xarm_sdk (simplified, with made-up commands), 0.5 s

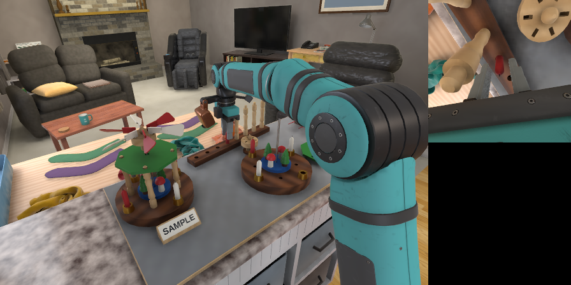R 747 -342 934, 0 0 -100, -94 34 0, 31. Camera 177 256 1350, 64 -60 -48, -70 -71 -5
arm.set_servo_cartesian([747.1, -342.4, 933.6, -179.9, -0.1, -110.0])
arm.set_gripper_position(236)

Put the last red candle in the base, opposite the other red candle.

arm.set_servo_cartesian([747.1, -342.2, 929.1, -179.9, -0.1, -110.0])
arm.set_gripper_position(33)
